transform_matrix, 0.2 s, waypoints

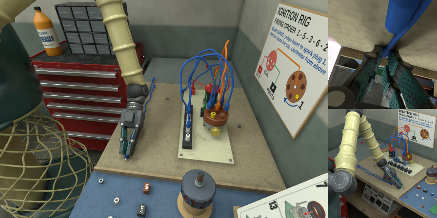R 514 -450 31, -40 -71 -57, 87 -49 0, 13. Base. Camera 507 -868 520, 27 74 -61, 94 -35 -1
matrix: 0.282 0.871 -0.402 0.514 0.501 -0.491 -0.713 -0.450 -0.818 -0.001 -0.575 0.031; gripper: 0.013
base: 0.000 0.000 0.000

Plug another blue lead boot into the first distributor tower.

matrix: 0.283 0.871 -0.401 0.513 0.508 -0.491 -0.708 -0.450 -0.813 -0.003 -0.582 0.047; gripper: 0.000
